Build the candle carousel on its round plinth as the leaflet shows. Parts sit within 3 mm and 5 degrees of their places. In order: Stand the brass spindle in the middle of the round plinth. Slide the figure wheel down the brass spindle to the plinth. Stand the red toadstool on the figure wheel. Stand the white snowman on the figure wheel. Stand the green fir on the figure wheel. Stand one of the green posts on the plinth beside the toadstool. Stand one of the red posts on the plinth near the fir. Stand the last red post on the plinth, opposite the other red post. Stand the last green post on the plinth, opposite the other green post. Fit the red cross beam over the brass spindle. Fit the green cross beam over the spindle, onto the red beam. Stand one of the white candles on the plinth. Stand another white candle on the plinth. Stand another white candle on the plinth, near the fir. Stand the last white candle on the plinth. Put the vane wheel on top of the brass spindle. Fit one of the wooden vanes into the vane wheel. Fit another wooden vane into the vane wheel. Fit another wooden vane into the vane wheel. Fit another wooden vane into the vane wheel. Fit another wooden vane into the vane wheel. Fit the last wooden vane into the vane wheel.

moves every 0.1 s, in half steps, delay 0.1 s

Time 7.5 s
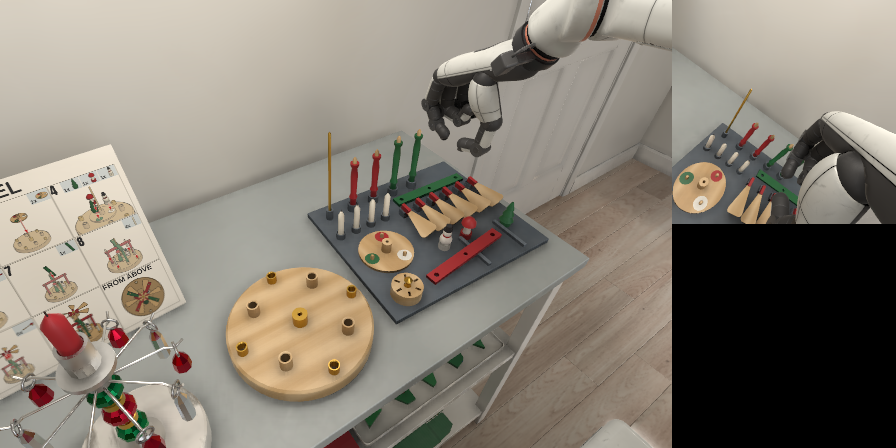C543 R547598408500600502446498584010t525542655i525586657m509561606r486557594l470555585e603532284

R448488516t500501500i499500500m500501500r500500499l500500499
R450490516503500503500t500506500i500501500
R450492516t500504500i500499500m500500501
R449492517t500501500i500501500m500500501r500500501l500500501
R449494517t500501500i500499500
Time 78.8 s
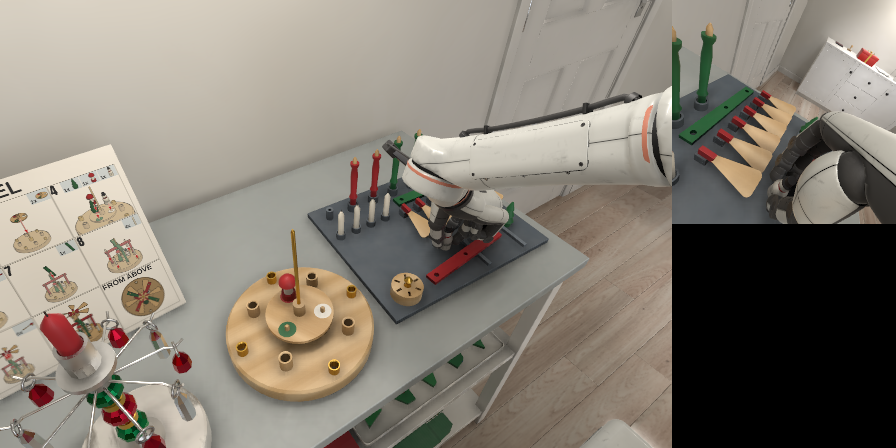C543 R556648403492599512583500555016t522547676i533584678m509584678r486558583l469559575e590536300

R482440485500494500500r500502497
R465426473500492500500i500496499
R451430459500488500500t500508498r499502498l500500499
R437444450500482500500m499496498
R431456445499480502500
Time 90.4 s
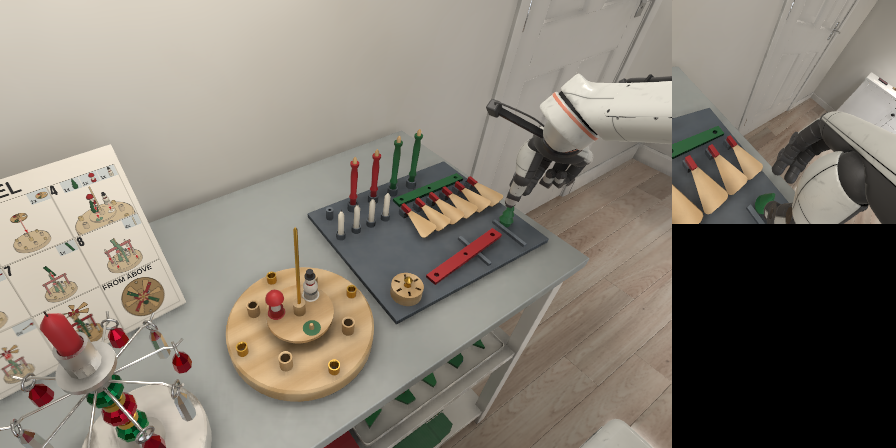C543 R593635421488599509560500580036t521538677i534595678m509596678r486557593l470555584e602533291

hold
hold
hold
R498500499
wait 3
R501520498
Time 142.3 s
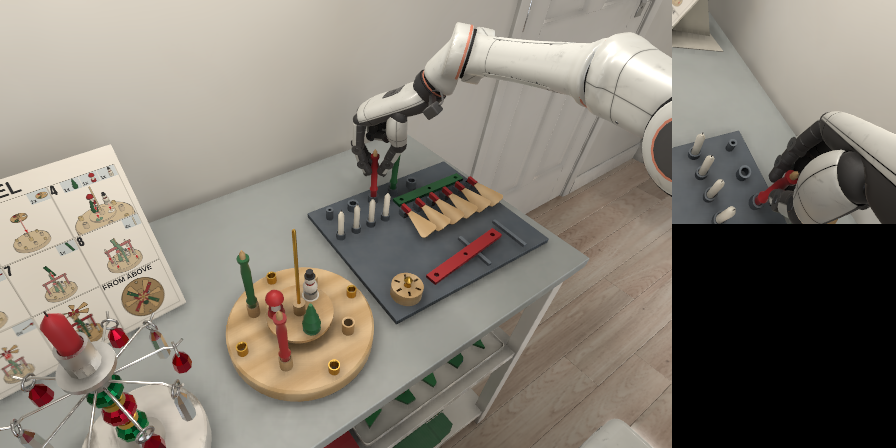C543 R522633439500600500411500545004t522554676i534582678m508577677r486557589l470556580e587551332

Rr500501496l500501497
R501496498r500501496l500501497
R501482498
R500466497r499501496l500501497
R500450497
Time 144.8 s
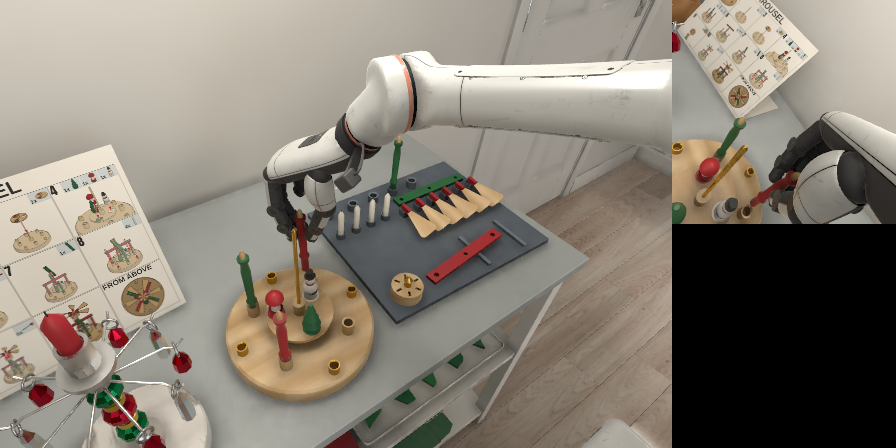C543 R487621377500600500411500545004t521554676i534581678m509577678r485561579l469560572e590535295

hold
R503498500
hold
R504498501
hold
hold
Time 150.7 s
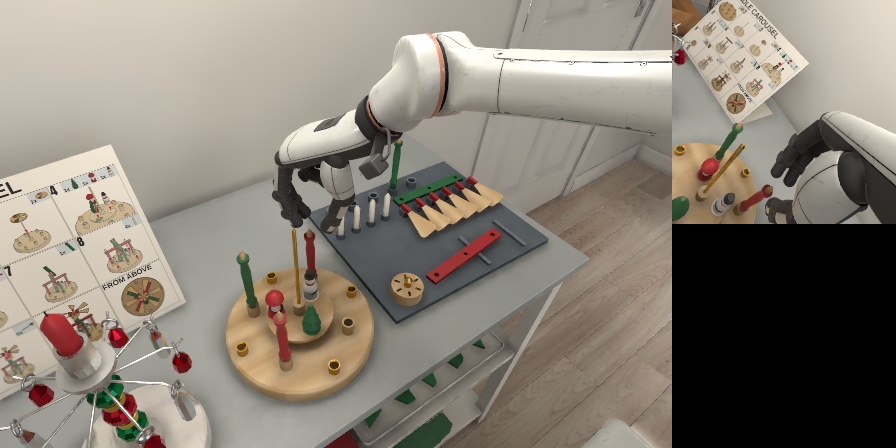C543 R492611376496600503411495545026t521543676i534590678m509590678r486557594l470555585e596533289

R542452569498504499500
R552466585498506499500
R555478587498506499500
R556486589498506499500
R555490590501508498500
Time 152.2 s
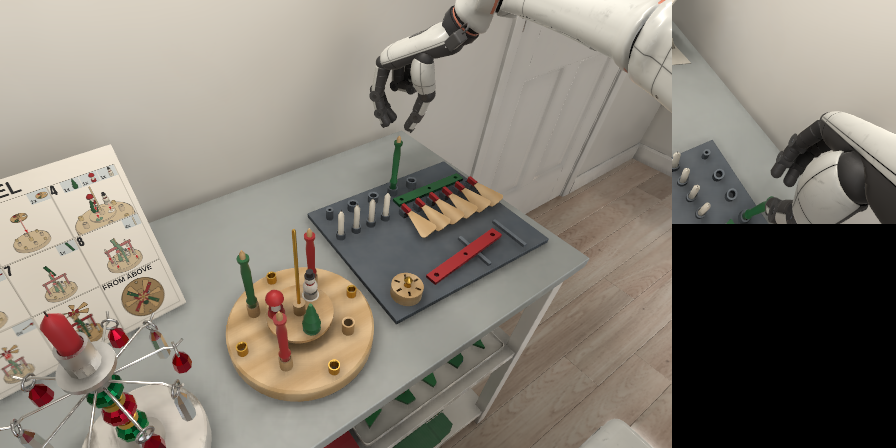C543 R533608444500600499419500559026t521543676i534590678m509590678r486557594l470555585e591547327

R508520509503502500500
hold
hold
hold
R501498498500500500500
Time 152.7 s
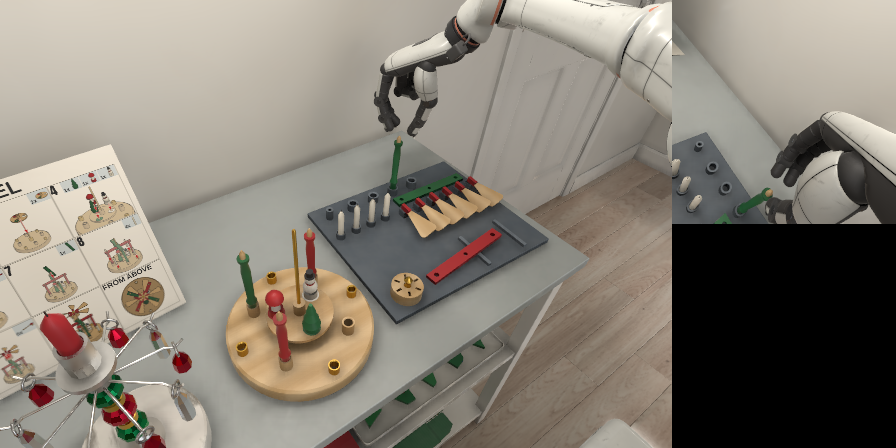C543 R534612446500600500420500560026t521543676i534590678m509590678r486557594l470555585e591549330

hold
R501506498
R501524498
R498542499
R498552499
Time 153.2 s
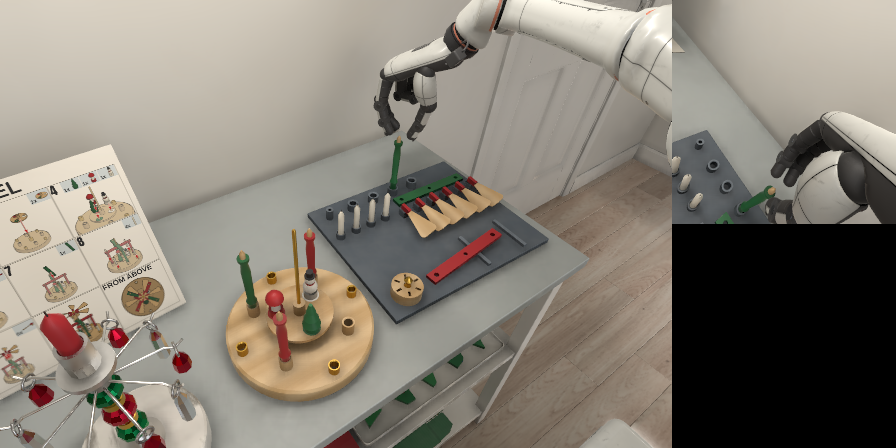C543 R534617446500600500420500560026t521543676i534590678m509590678r486557594l470555585e591549331

R500552497
R503548497
R501538498
R501526498
R500516497
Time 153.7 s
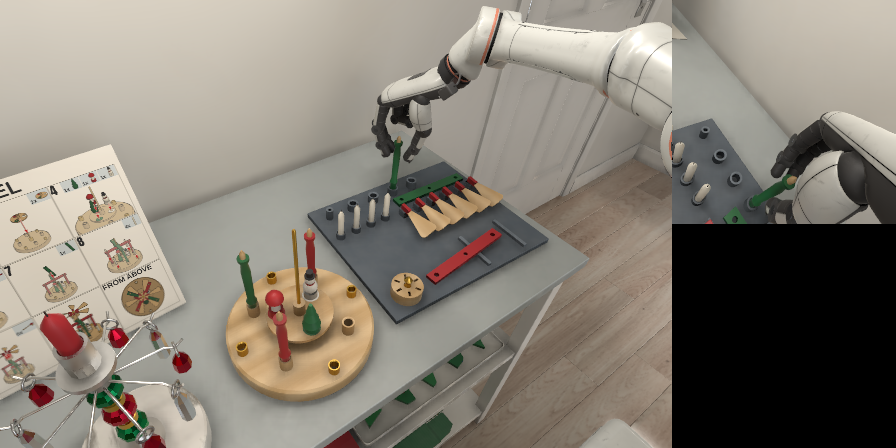C543 R534629446500600500420500560026t521543676i534590678m509590678r486557594l470555585e591550332

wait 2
R501498498
hold
Rt500505500i500494500m500495500
hold
Ri500494500m500495500
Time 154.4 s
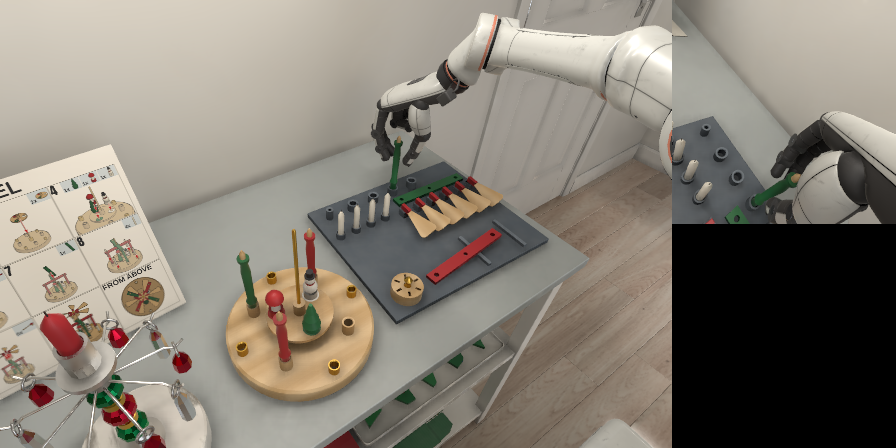C543 R534630446500600500420500560021t521545676i534587678m509587678r486557594l470555585e591550332

Rt500504500i500494500m500495500
Rt500504500i500494500m500495500
Ri499494500m500495500
Rt500504500i499494500m500495500
Rt500499500i500494500m500495500
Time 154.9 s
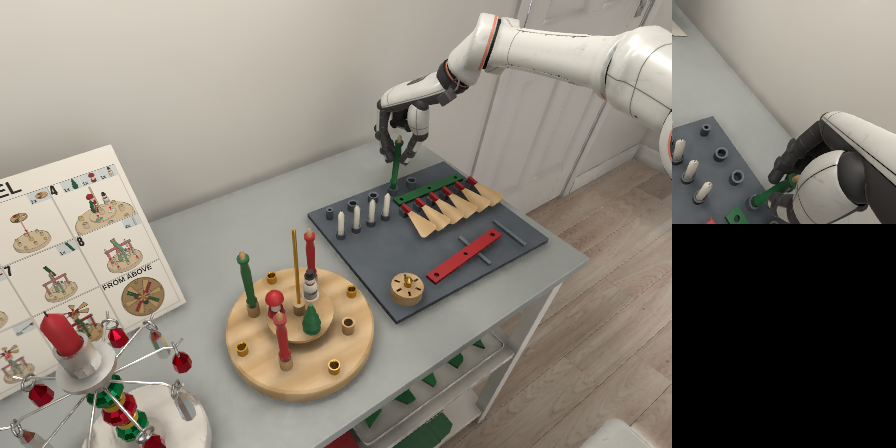C543 R534630446500600500420500560008t522550677i534578679m509580678r486557594l470555585e591550332

Rt500503499i500498499m500499499r500500499
Rt501507498i499498498m500499498r500501497l500501497
Rt501511497i499499498m500499498r500500496l501500496
Rr500500496l501501496
Ri499495499m500496499r500500496l501501496
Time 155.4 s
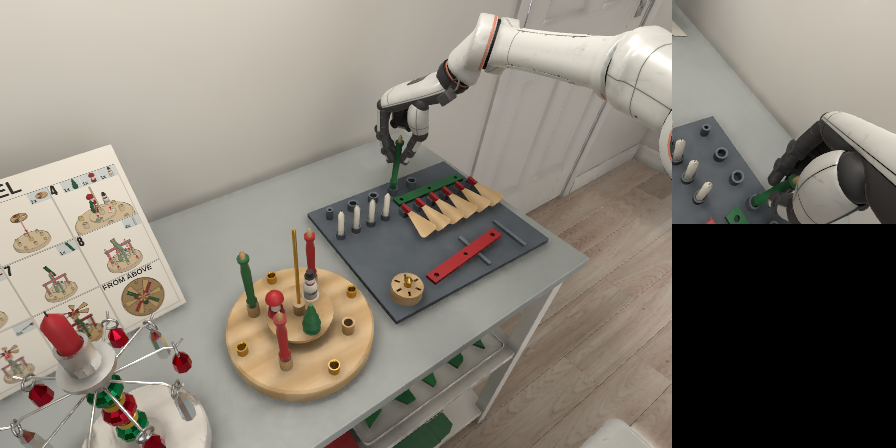C543 R534630446500600500420500560005t522552676i534577678m509580678r486557591l470556581e591550332

Rm500495498r500500496l501501496
Rr500501496
Rr500501496l500501497
Rr500501496l500501497
hold
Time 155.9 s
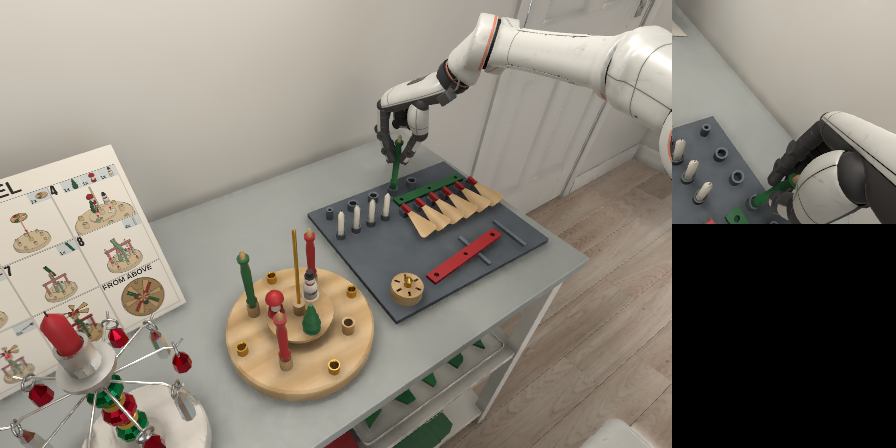C543 R534630446500600500420500560005t522552676i534576679m509579678r486558585l470557576e591550332

Ri499496498r500501496l500501497
R500498497
hold
Rr499502499l500501499
hold
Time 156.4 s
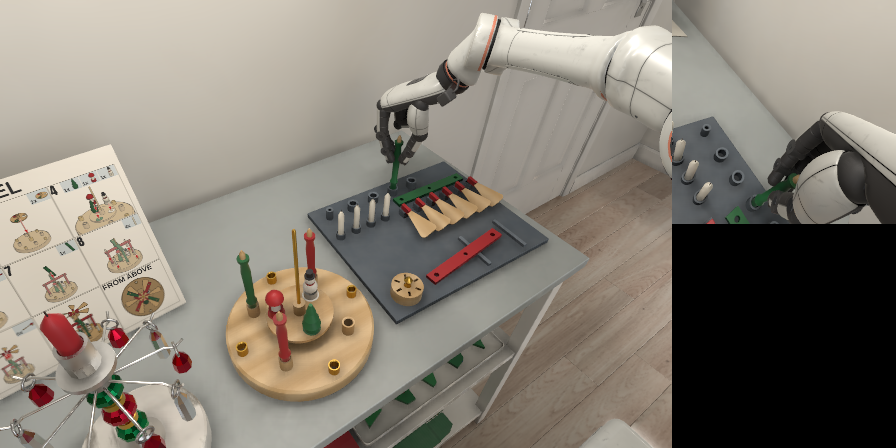C543 R534630446500600500420500560005t522552676i534577678m509579678r486559580l469559572e591550332

hold
R501482498r500502499
R500464497
R500446497
R500436497
R499430492
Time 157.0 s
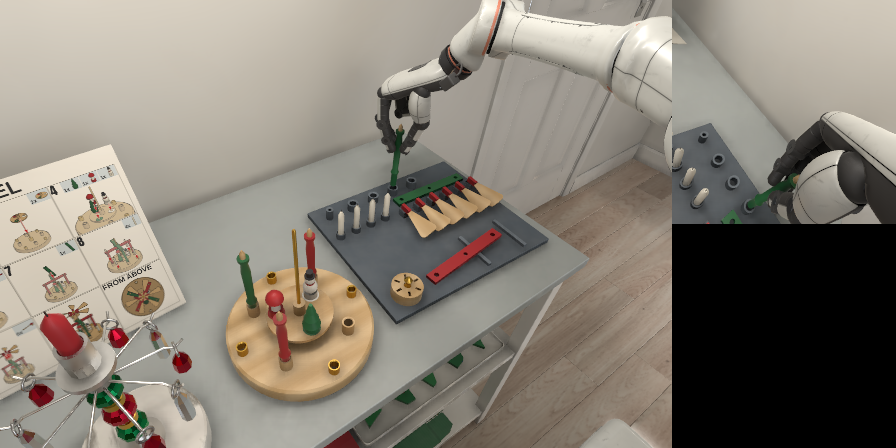C543 R534620446500600500420500560005t522552676i534577678m509579678r486561579l469560572e591549330

R497430482
R487438453
R477452424
R471466403
R468476398
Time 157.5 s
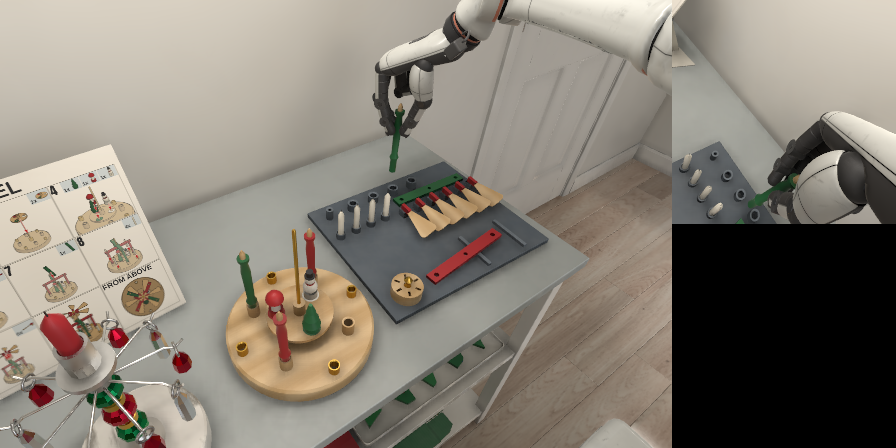C543 R529605431499600501420499560005t522552676i534577678m509579678r486561579l469560572e592541317

R468486395
R469492396
R469496396
R468498395
R469502396
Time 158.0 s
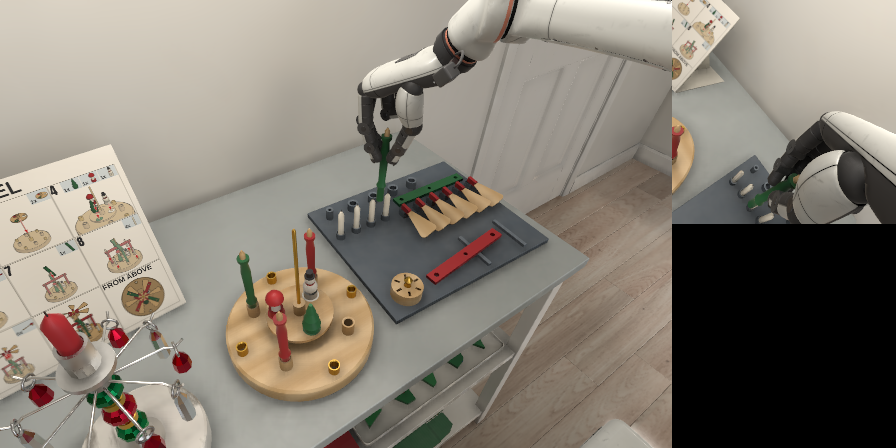C543 R520603402500600501420499560005t522552676i534577678m509579678r486561579l469560572e597534294

R469506396
R471508398
R469512399
R469516399
R471522400
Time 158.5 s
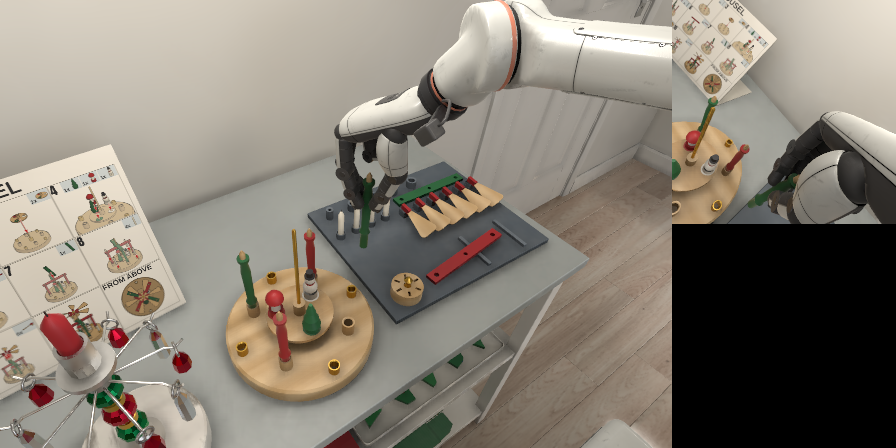C543 R511607374500600501420499560005t522552676i534577678m509579678r486561579l469560572e606532278

R471530403
R472538412
R482542438
R491538464
R496522486
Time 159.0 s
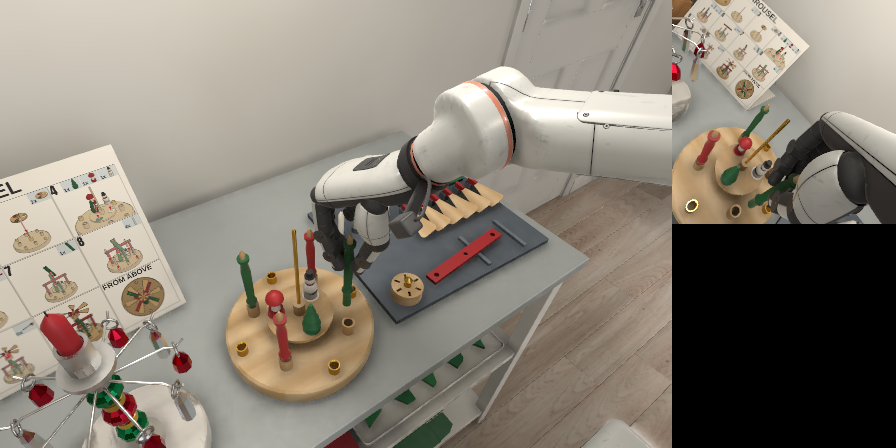C543 R505617354500600501420499560005t522552676i534577678m509579678r486561579l469560572e613533274

R500506497
hold
hold
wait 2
R502500501
hold
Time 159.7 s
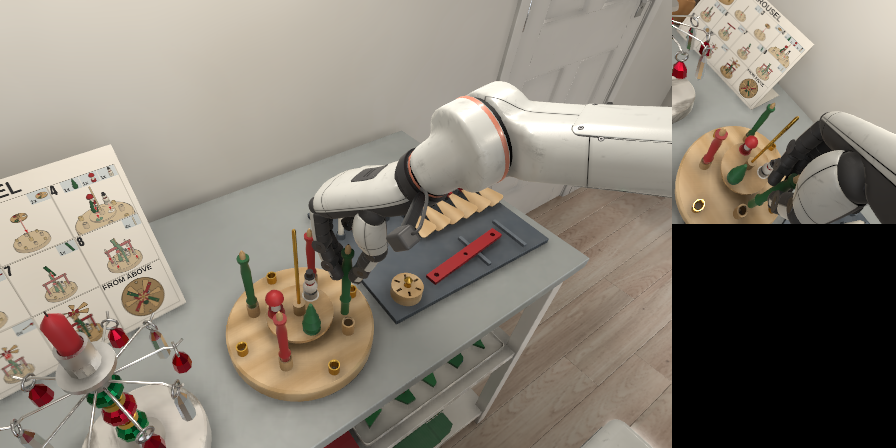C543 R504618354500600500420500560005t522552676i534577678m509579678r486561579l469560572e613533274

R502500501
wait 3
R504500495
R505500491503500500500
R503500490504500498500
R503500490504500498500
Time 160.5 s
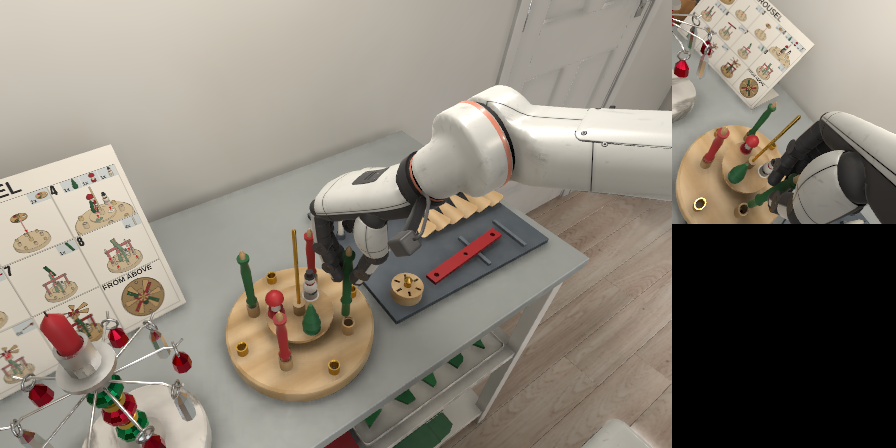C543 R505618353500600502420499560005t522552676i534576678m509579678r486561579l469560572e614533273

R503502490503500497500
R505502491503500497500
R505502491
R504502493503500500500
R502506494
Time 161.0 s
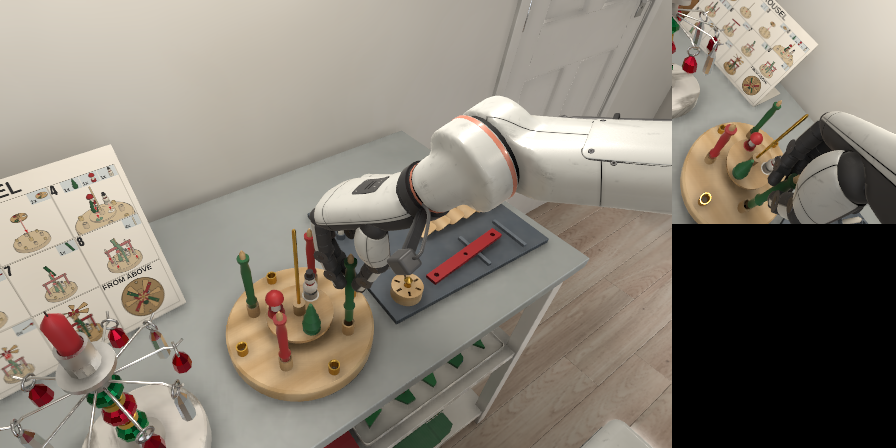C543 R505619350502600505420499560005t522552676i534577678m509579678r486561579l469560572e616533272

R501508498
R502506501
R502506501
R503508500
R503498500
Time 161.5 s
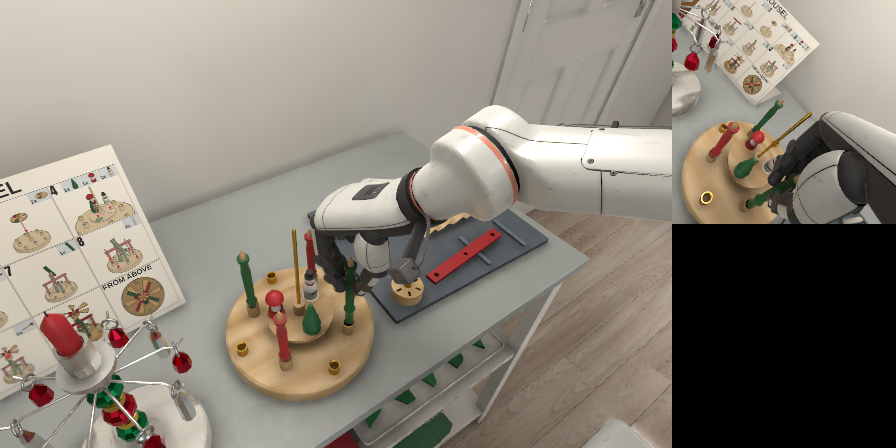C543 R505621350502600505420498560004t522552676i534576678m509579677r486561579l469560572e616533272

hold
hold
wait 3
R499494504
R498488512
R496488517
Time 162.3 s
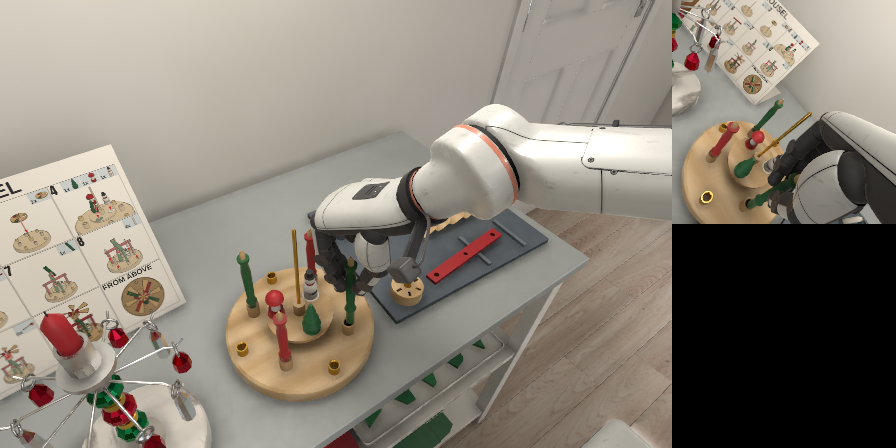C543 R505620351502600505420499560004t522552676i534576678m509579677r486561579l469560572e615533273

R495492519
R497496513
hold
hold
hold
hold
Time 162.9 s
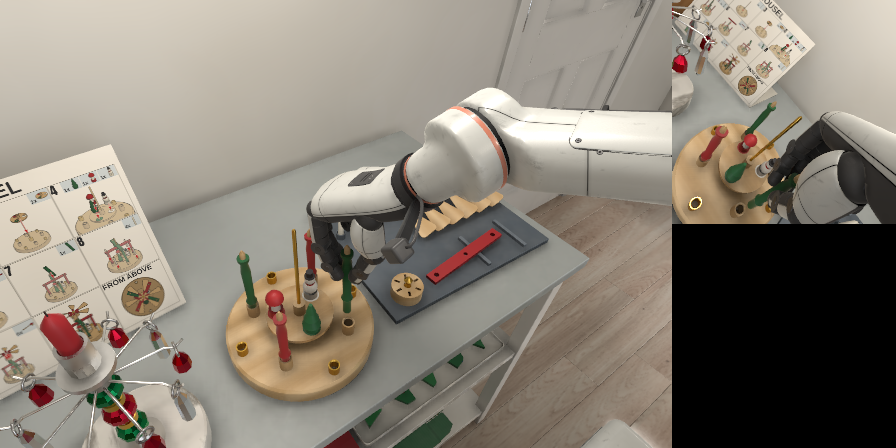C543 R504618354502600505420499560004t522552676i534576678m509579677r486561579l469560572e613533274

R503498497
R504500495
R504502493499500502500
R505502491i499497500
R505500491
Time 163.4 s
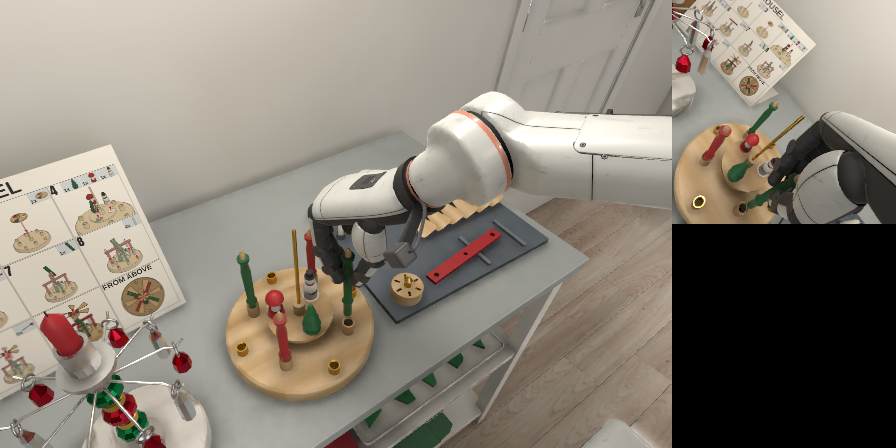C543 R505619352501600504420499560004t522552676i534576678m509579677r486561579l469560572e614533273

R505500491500500503500
R505502491t501507498i499497498
R505504491499500502500
R502504494m500496499
R501506498
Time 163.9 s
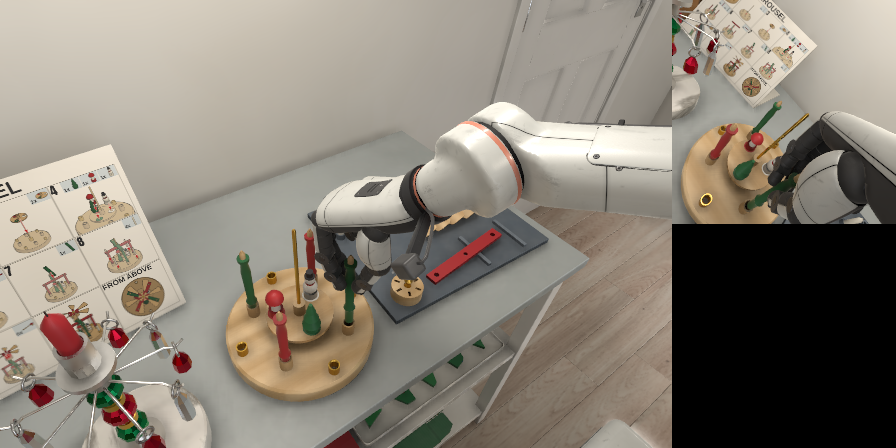C543 R505620350500600504420498560005t522552676i534577678m509579678r486561579l469560572e616534272

R503506500
R503506500
R502508501
R502498501
Rt500508498m499496498
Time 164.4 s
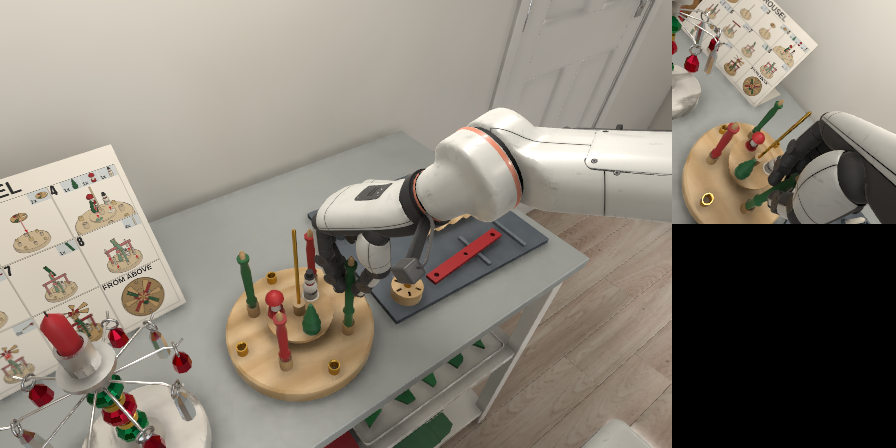C543 R505621350500600504420498560005t522552676i534576678m509579678r486561579l469560572e616534272

hold
hold
hold
hold
R501494506
R498490512
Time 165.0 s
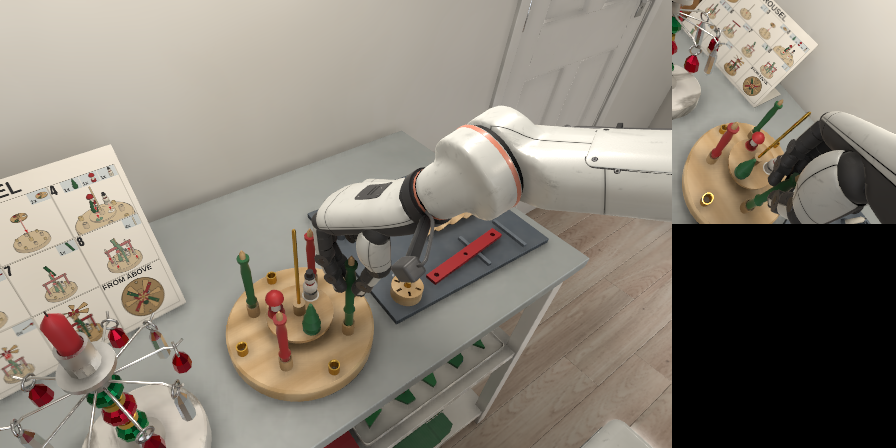C543 R505620350500600504420498560004t522552676i534577678m508579678r486561579l469560572e616534272

R496490517
R495492519
R498496512
hold
hold
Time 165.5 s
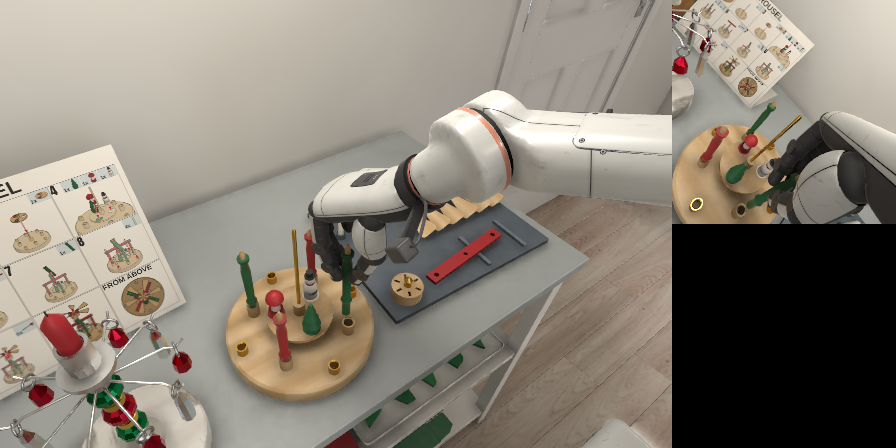C543 R504619354500600504420498560004t522552676i534577678m508579678r486561579l469560572e614533273

hold
R501500496
R504500493502500501500
R506500489
R505502488503500500500
R503504490503500500500
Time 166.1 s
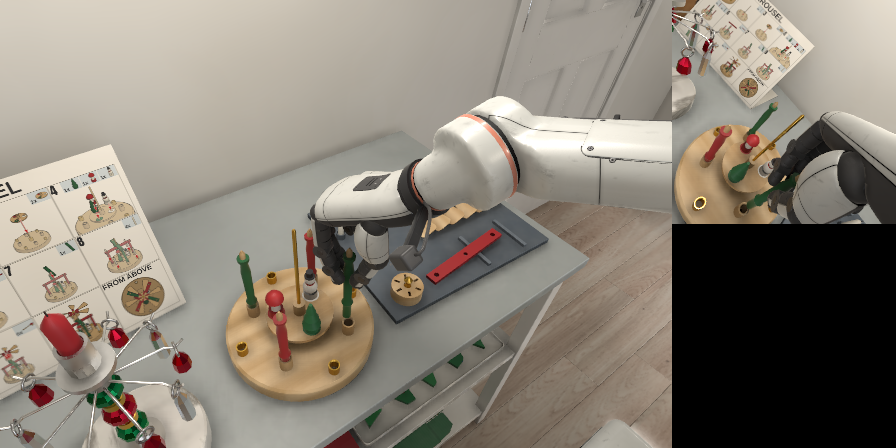C543 R505619352500600505420497560004t522552676i534577678m508579678r486561579l469560572e616533272

R502504491t499508498i500498500
R504504493
R504506495501500498500
R503506497t499504498m500496498
R501506498r499500501l501499501
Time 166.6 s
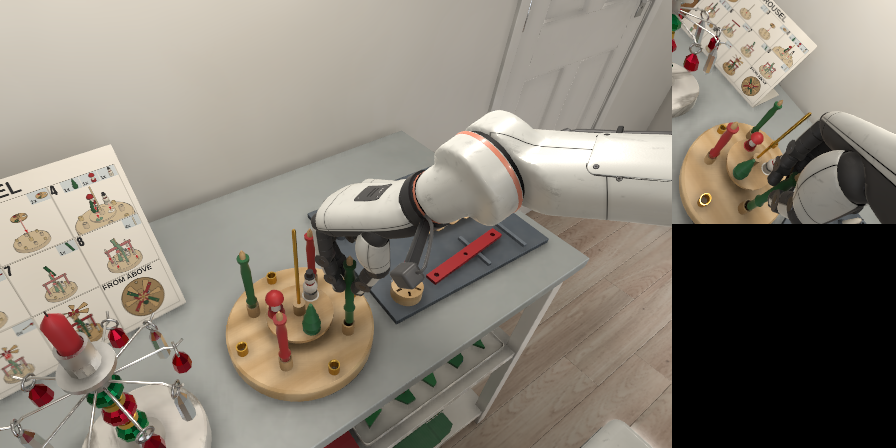C543 R505621350500600507420496560004t522553676i534577678m508579678r486561579l469560572e617534272

R502508501r499499501
R502498501t499507498
Ri499498499
Rr500501499l500501500
Ri499497499
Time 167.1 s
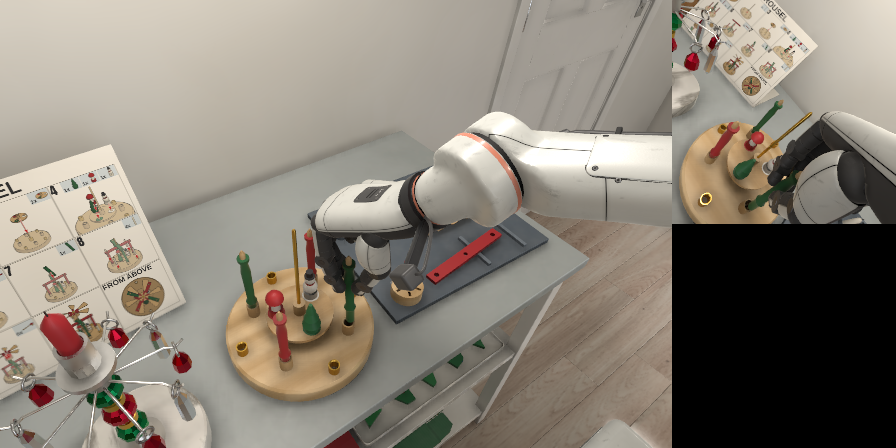C543 R505621350500600506420496560004t521552676i534577678m508579677r485560581l469559573e617534272

Rl500501499
hold
Rt500504499
R499496504l501499501
R498490512i499498499m500497499r500500501
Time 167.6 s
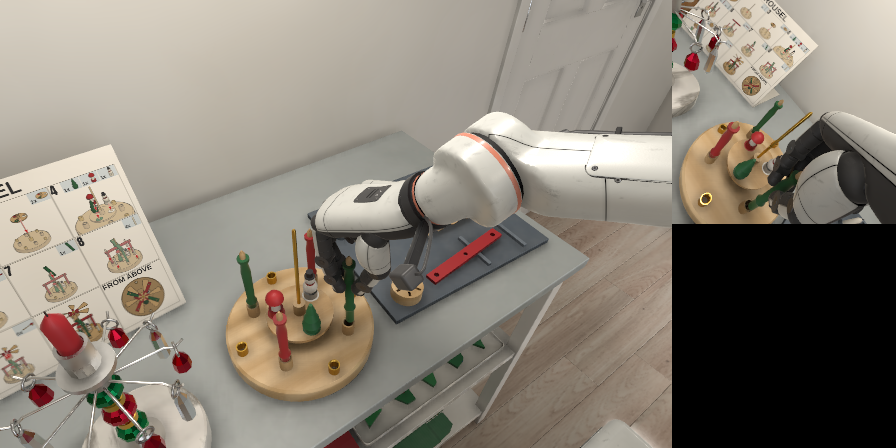C543 R505620350500600506420496560004t521552676i534577678m508579677r486561580l469560572e616534272

R497490516r500499501
R497492519
R498494514500500503500
hold
hold
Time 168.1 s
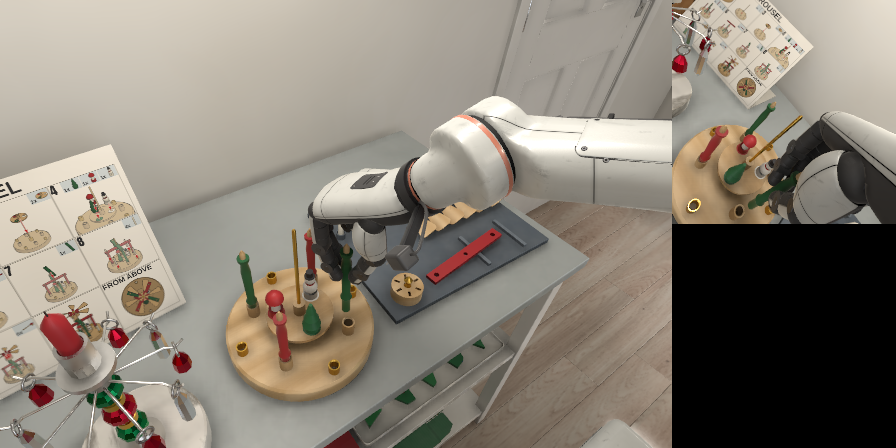C543 R504619354499600506420496560004t521552676i534577678m508579678r486560581l469559573e614533273

hold
hold
R501500498
R502500494
R505500491
R505502491499500502500
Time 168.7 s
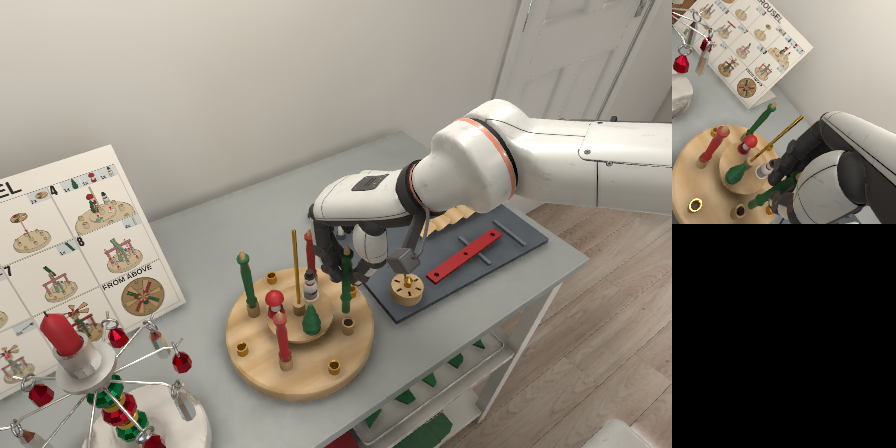C543 R504619353499600506420495560004t521552676i534577678m508579678r486560581l469559573e615533272

R505502491
R505502491
R505502491
R504504493497500500500
R505504494
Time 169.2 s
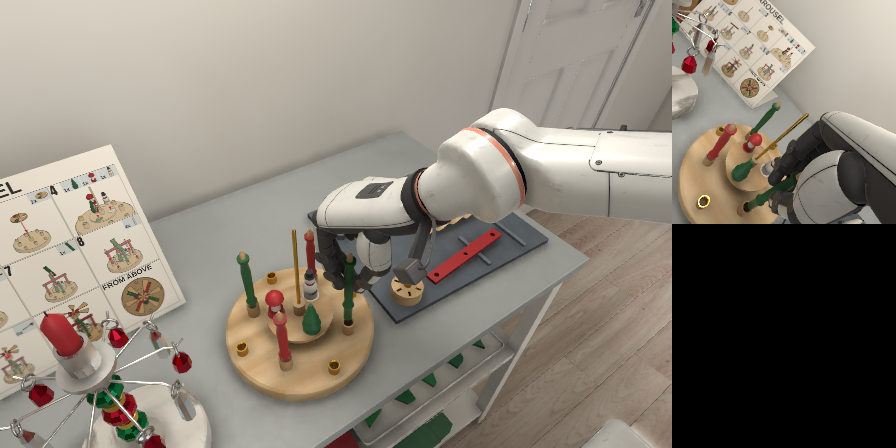C543 R505620350499600505420496560004t521552676i534577678m508579678r486560581l469559573e617534271

R504506495
R501508498
R502508501t501505499i499497499l501500501
R502506501
R503506500
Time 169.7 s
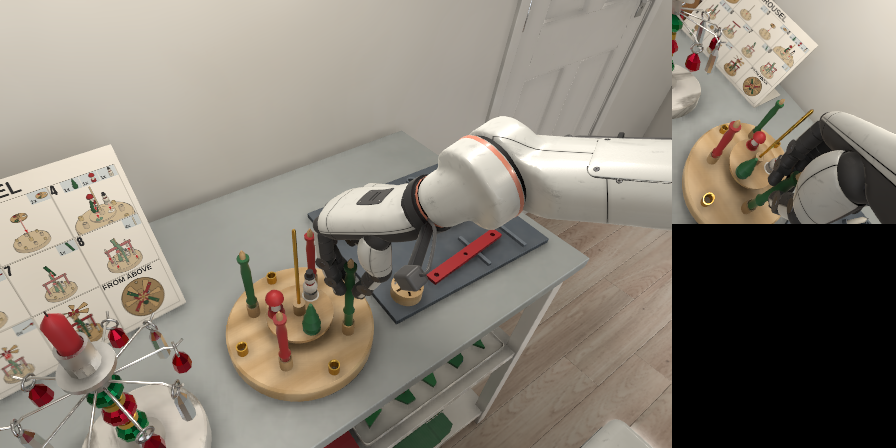C543 R505622350499600505420496560004t521552676i534577678m508579678r486560581l469559574e617534271

R501508498
R503508500
R502508501
R502508501
R500510500
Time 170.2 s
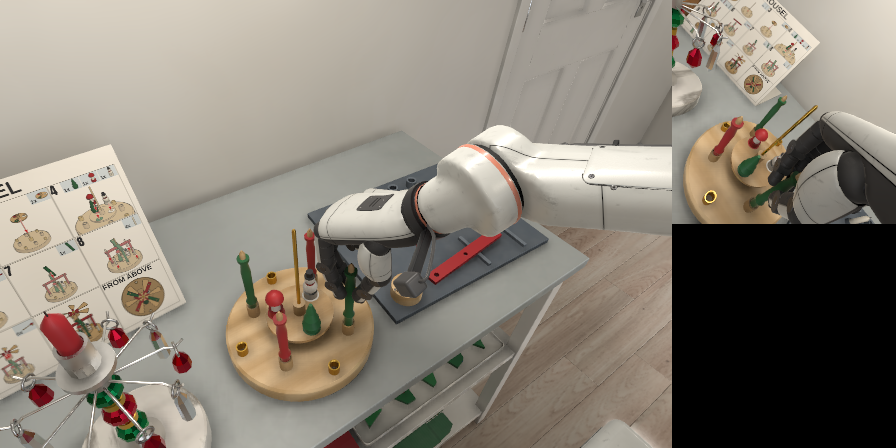C543 R506625350499600505420496560004t521552676i534577678m508579678r486560581l469559574e616534272

R502510501
R503510500
R503508500
R500508500
hold
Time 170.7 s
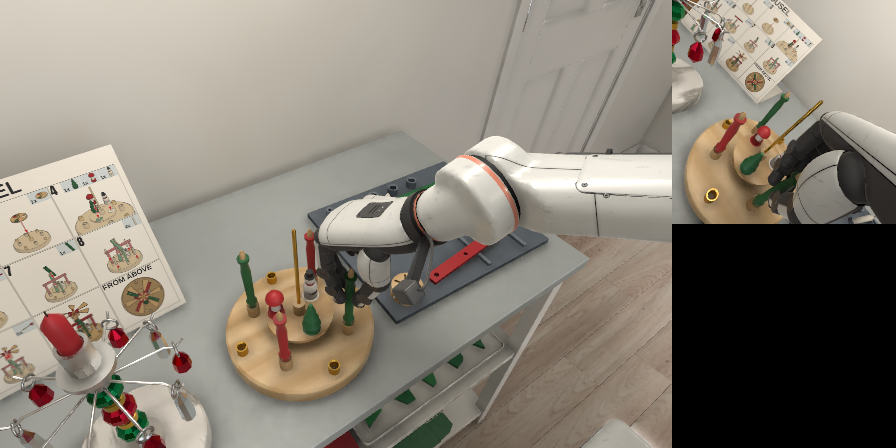C543 R505627350498600505420496560004t521552676i534577678m508579678r486560581l469559574e615533272

hold
R503500500
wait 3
Ri499496499r500501499l500500499
hold
Rt501503499i500498499m500499499
Rt500501500i500501500m500501500r500499500l500500501
Rt500499500
Rt500498500i500502500m500502500
Rt500497500i500502500m500502500
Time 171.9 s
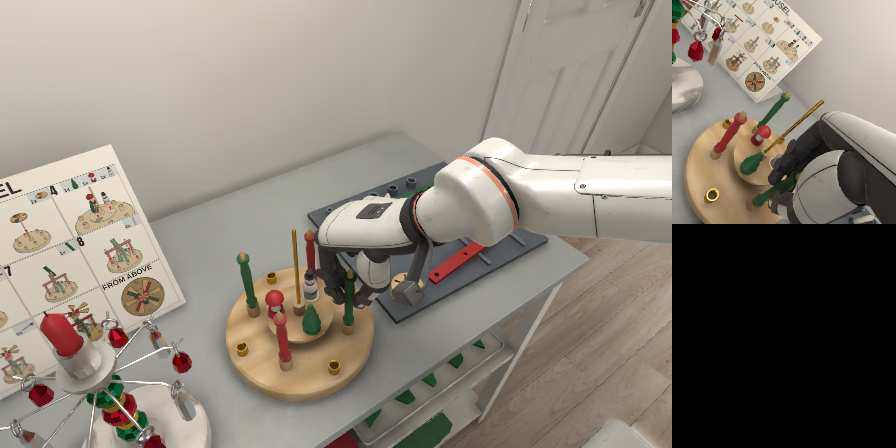C543 R506628350499600505420496560007t521551676i534578678m508580678r486560581l468559574e615533272

Rt500497500i500503500m500503500l501500500
Rt500494500i500510500m500507500r500498503l501498503
Rt500496500i500508500r500496505l501499504
Rm501504500r500498508l502496505
Rr500500507l501498507
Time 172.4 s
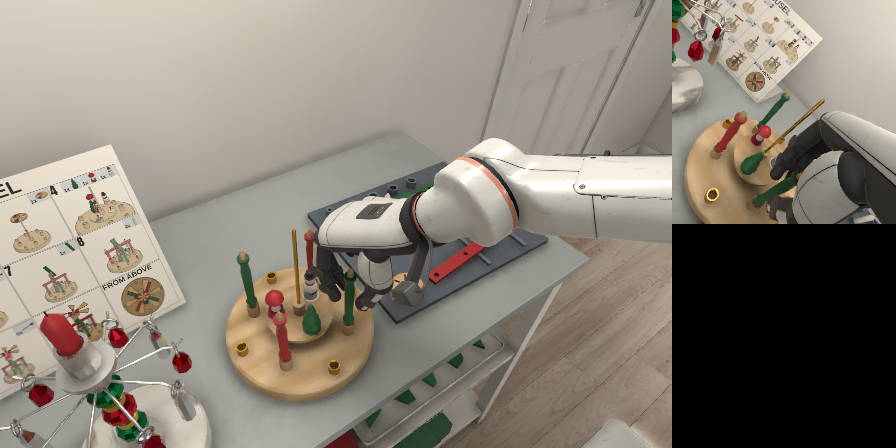C543 R506628350499600505420496560021t521545676i534588678m508587677r486556586l469557578e615533272

Rr500500504l501499506
Rm500501500r500500503
Rr500500503l500500502
hold
Rr500500502
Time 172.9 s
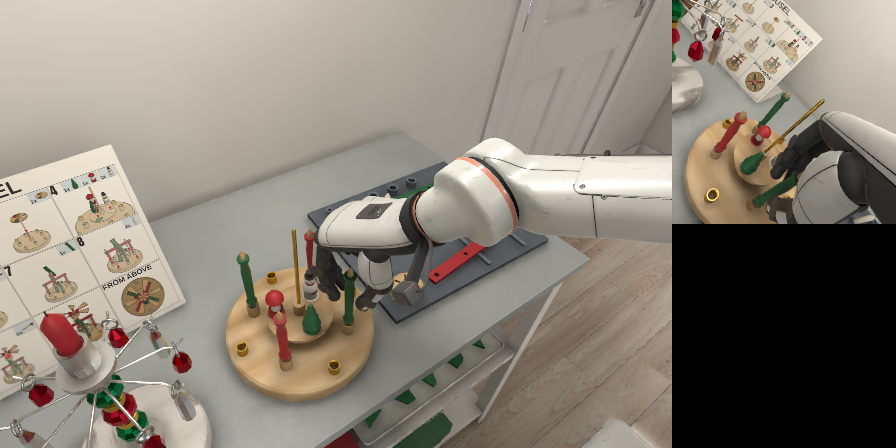C543 R506628350499600505420496560022t521545676i534588678m509588677r486557593l469555584e615533272

hold
hold
hold
hold
hold
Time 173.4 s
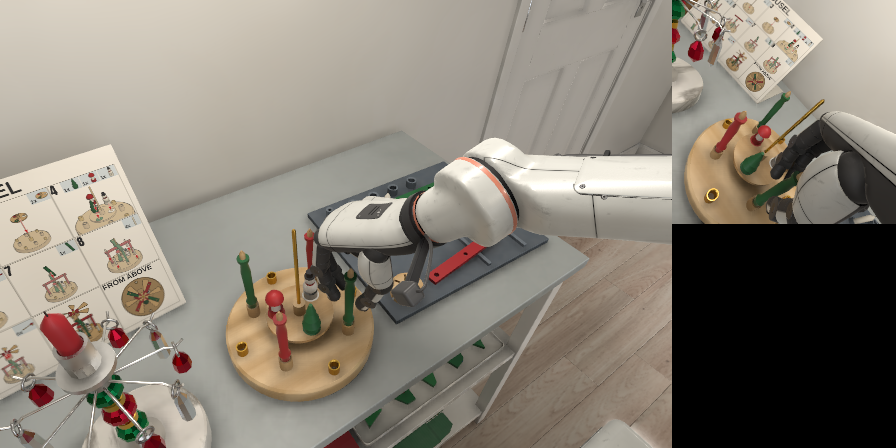C543 R506628350499600505420496560022t521545676i534588678m509588677r486557593l469555584e615533272

R503480500
R500460500
R500440500
R502428501
R502420501
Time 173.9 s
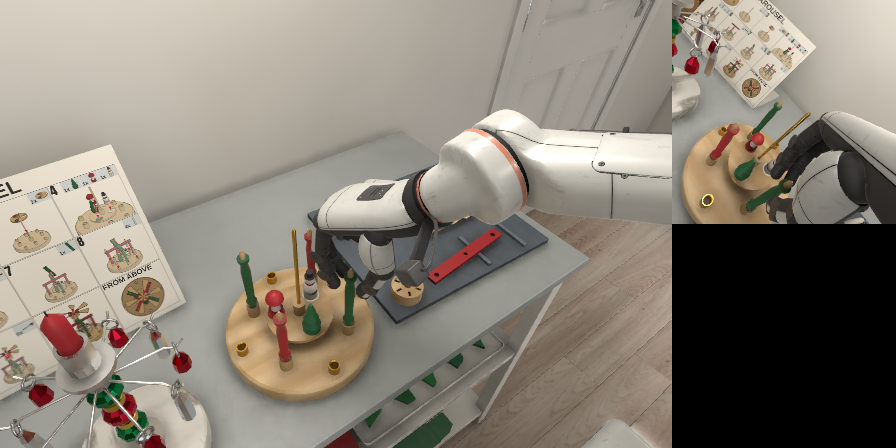C543 R505616350498600505420496560022t521545676i534588678m509588677r486557593l469555584e618534270

R503420500
R501422498
R500424500
R502438501
R502458501
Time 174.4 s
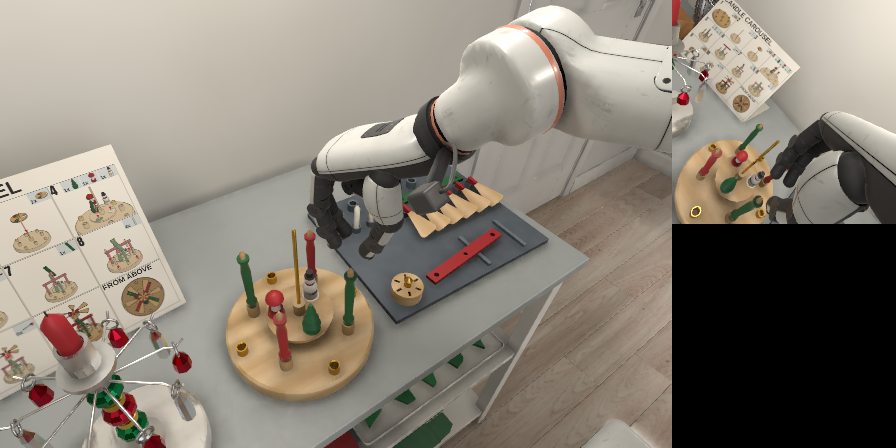C543 R506595350498600505420496560022t521545676i534588678m509588677r486557593l469555584e620534269

R502480501
hold
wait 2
Ri500501500
Rt500494502i499509502m500495497
Rt500476504i498529504m498480480
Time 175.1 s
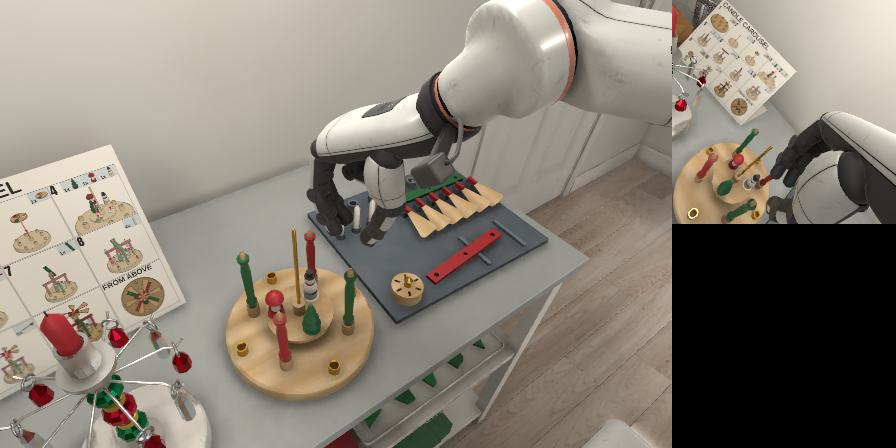C543 R506593350499600505420496560022t521545676i534588678m509588677r486557593l469555584e619534270

Rt500460503i494546502m499475455
Rt500449497i491544497m500481440
Rt501462495i493532494
Ri493516495m501499479
Rt500492498m501499492
